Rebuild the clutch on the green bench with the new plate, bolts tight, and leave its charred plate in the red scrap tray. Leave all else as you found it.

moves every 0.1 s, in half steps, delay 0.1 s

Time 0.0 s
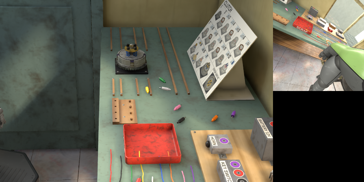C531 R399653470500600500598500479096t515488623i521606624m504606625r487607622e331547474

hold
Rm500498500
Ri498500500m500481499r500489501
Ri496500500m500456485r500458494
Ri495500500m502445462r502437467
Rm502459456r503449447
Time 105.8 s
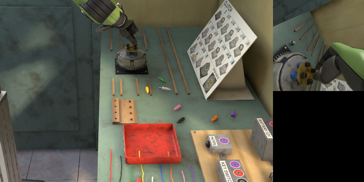C531 R501669638553585500507495600004t515533624i516559626m507545564r490543557e472598545

R508492497512608528500i499502500m500497505r500498506
R512494492519608528500m499498504r500499505
R513494486525608522500i500501500m499499504r500499504
R510494483526608516500
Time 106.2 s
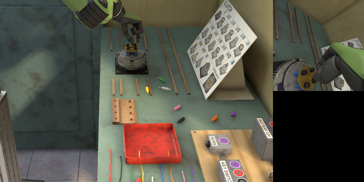C531 R501668636525594479575495566004t515532624i515562626m506542570r490541564e466607556

R508496480527608511500m500500502
R505496479525608505500m500501502r500500501
R505498479526608499500
R504498481526608492500
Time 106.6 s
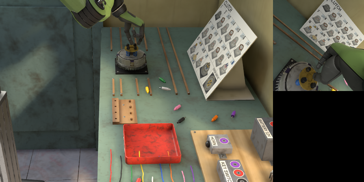C531 R502668632503599489599495484005t515532624i515562626m506543573r490540566e461611569

R499500481529608485500m500501502
R497504485530606479500
R495510489529604475500
R495514493525586476500
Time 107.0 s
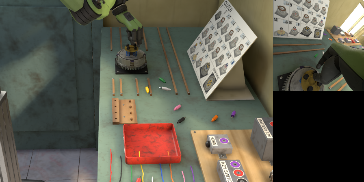C531 R502669630511599503567495426005t515532624i515562626m506543574r490540566e459612576

R496516498518564480500
R499512498509534489500
hold
hold
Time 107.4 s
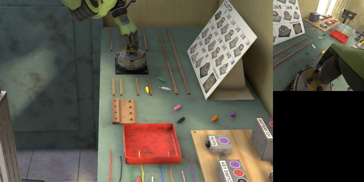C531 R502671630525597507533498406005t515532624i515562626m506543574r490540566e455613584

R500498500500500500500
Rt500503500i500496500
R500500500t501506499i501492498m500500499
R500500500498498501500t500502501i500497500m500500499
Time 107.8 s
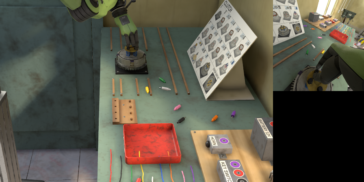C531 R502671630525597507533498405001t515535624i516559625m506544574r490540566e455613584

R500500500498488504500t500505499i501494498r500500499
R502500499496476508500t501511496i502489496m500500497r500500497
R503500498490456514500i502487496
R504498499482436520500t501509497i502490497m500500497r500500497
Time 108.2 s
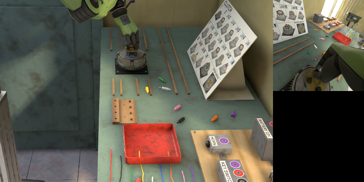C531 R502671630520598507544497410000t515536624i516557625m506544572r490541564e456613582

R506498501477416523500m500500497r500500497
R505500504472402522500t500508497i501492497m500500497
R503500505469394519500t500507498i500494498m500500497r500500497
R502500506467392513500t500506498i500495498m500500497
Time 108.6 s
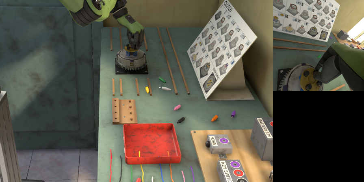C531 R502671630503600496588495453000t515535624i516556625m506544568r490541561e459612574

R499500506469392507500i501496499m500500497r500501497
R496500505471394501500m500500497
R493500505474394494500t501508498m500501498
R492502503476392490500
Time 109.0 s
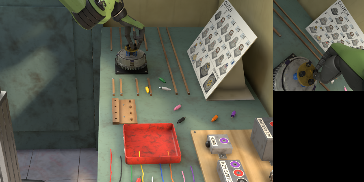C531 R502671630510597478596496528001t515535624i516557625m506544565r490541557e463610563

R493502500480392485500t500506499r500501500
R492502498485394481500t499505499i500496499
R492504496488392479500t499504499i500497499m500499501r500500501
R494504495491394480500t499503499i500498499m500499502r500499502
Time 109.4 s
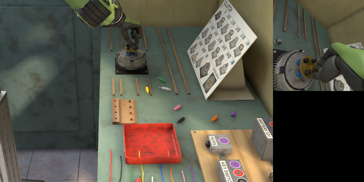C531 R502671630541590486540496592001t516535624i516557625m506545564r490542558e470600546

R495504493494400480500t499502499i500499499m500499503r500499503
R497502492497412482500m500500503
R498502494501432487500t500503499m500500503r500500502
R498500494503454493500t500507498i501495499
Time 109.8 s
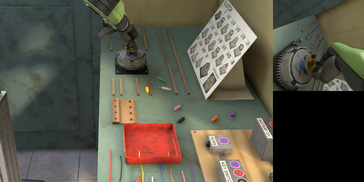C531 R502671630553584511483498598001t516534624i516558625m507544568r490541560e476590541

R499500496502476496500t500511497i501491497m500500499r500500499
Rt501513496i502489496m500500497r500500497
Rt501511497i502490497
Rt500509497i501492497m500500497r500501497
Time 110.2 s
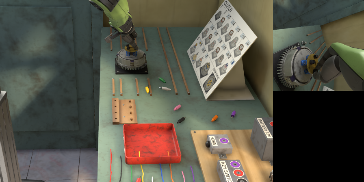C531 R501671630553583520468497595000t515536624i516557625m507544567r490541559e478587540

Rt500506498i501494498
Rt500502499i500498499m500500501r500500501
R498498501499506503500t500499500i500501500
R499492503499524506500t500498500i500502500
R500484507498546508500
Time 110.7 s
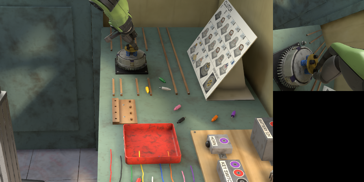C531 R501671630552583519469497595001t515535624i516558625m507544566r490542558e478587540

R496480512502576513500
R493482517505598518500i499502500m500500502r500499502
R486488522512610524500t500499500i499502500m500501503r500499505
R482492527517614527500i499502500m500501504r500499505
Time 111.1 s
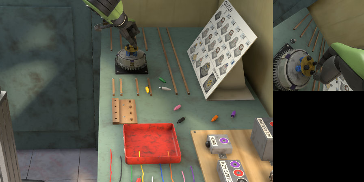C531 R501668631547588496518495598003t515533624i516559625m507544567r490541559e475593543

R482494527523612530500i500502500r500500504
R483498521532610529500r500500503
R489504512537612525500t500499500m499500502
R493510505535610519500
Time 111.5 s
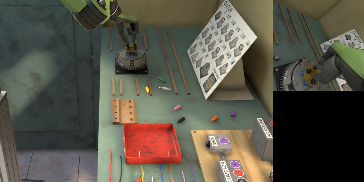C531 R496668636517597484584494554006t515533624i516562625m507545571r490540565e464609556

R497514499526590513500
R499516498516566509500m500499501
R502510499507536503500
Rm500499501
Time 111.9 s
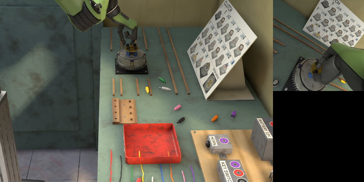C531 R494671637500600499600500491007t515532624i516562625m506545573r490540566e458614566

Rm500500501
R501498497500500500500m500500501
hold
hold
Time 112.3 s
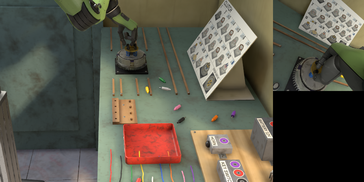C531 R494671637500600500599500485006t515532624i516562625m506544574r490540566e458614567

Rt500502501i500498501
R500500500500498500500t500503501i500497501
Rt500504500i500495500
R500500500500496500500t500504499i500495499
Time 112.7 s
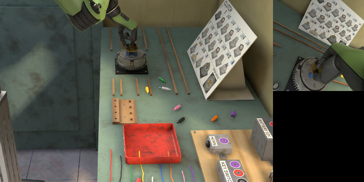C531 R494671637500600500599500485004t515533625i516561626m506544574r490540566e458614567

R501500502497486499500t501512496i502487496m500500498r500500498
R501500502494472499500t502519493i503482492m500500497r500500497
R499500503491452497500t502520493i503482492m500500497
R499500503487436495500i503483493m500500497r500500497
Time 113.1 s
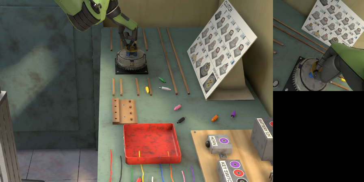C531 R494671637500600498600500495000t515536624i516556625m506544573r490540564e459613566

R498500504483428490500i503483493m500500497r500500497
R496500505479424488500t499520493m500500497
R495502506474412484500t498518493i503483493m500500497r500500497
R493504505470402477500i503484494m500500497
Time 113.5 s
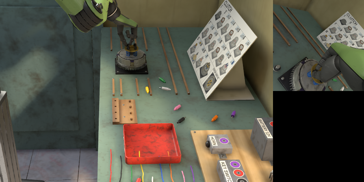C531 R494671637510599488590496543000t518536624i516556625m506544569r490541561e461611559

R491504501475402474500t497516494i503485494m500500497r500501497
R492506498480412475500t496515494i502486494m500500497
R494506499488432479500t496514495i502486495m500500497r500501498
R496504498494452485500i502487495r500501499
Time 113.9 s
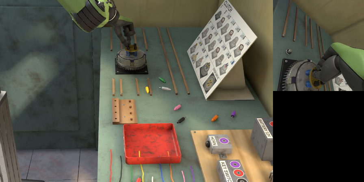C531 R494671637537592486543496590000t517536624i516556625m506544565r490541557e464607551

R499504498497476492500t498515495i502486495m500501498
Rr500501499
R500504500500500500500
R500502500500500500500
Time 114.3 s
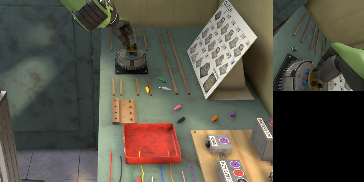C531 R493671637546589493522497598000t516536624i516556625m506545563r490542556e466605547

Rt500510497i502491497
Rt500503499i500497499
R502502499500498500500t501500500i500500499
R502502499499494498500i500499500
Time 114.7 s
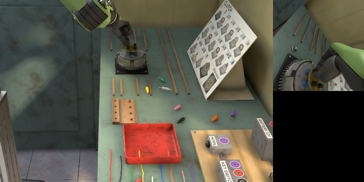C531 R493671637546589493521497598001t515535624i516557625m506545563r490543556e466605547

R502502499499486496500t500501500i500499500
R499502498500476493500
R501504497500470490500
R501504497500466490500
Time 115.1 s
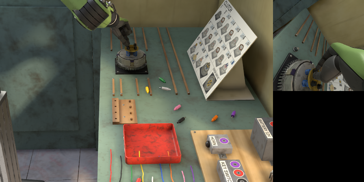C531 R493671637549587497512497599002t516534625i516558626m506545563r490543556e467603546

R501504494502462489500i500498499
R502504496502460489500i500497499
R502504496504460488500
R502504496502468489500t500502499
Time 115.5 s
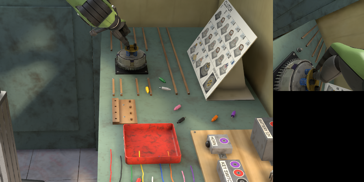C531 R493671637554583511486496599003t515534625i516558626m506545563r490543556e470599542

R502504496502476492500t500503499i500496499
Ri501496499
Rt500503499
R500500500t500504499i501495498
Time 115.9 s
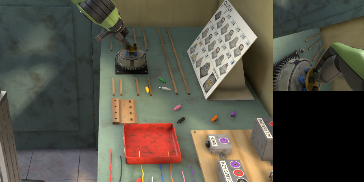C531 R493672637556580522468496595003t515534624i516558626m506545563r490543556e472596541

hold
Rt500500499i500499498
Rt500499499i499500499
R500496500499504503500t500499499i499500499
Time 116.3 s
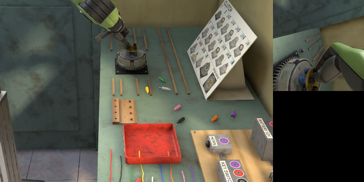C531 R493672637556580522468496595003t515534624i516558625m506545563r490543556e471596541

R499490503498522508500t500498500i499500500
R499484506497544514500
R503480508498572521500i499501500
R507480510501594526500i499502501m500500502r500499502
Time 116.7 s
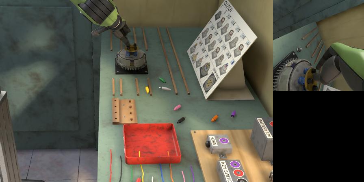C531 R493670637554584509490496599005t515532624i516559625m506545563r490543556e471597542

R512486511509606530500t500500501i500503501m500499505r500499505
R517494507514608531500m500497506r500499506
R522496504522608528500m500499504r500499506
R523496498527608525500m500500502r500499505
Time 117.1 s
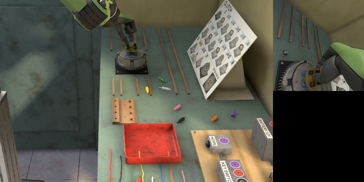C531 R495668638526595483568495573006t515532625i516562626m506543568r490541562e464608555

R524494496530608518500m500500502r500499504
R524494496529608514500m500500502
R519496496526608509500m500500502
R518498497523608506500m500500502
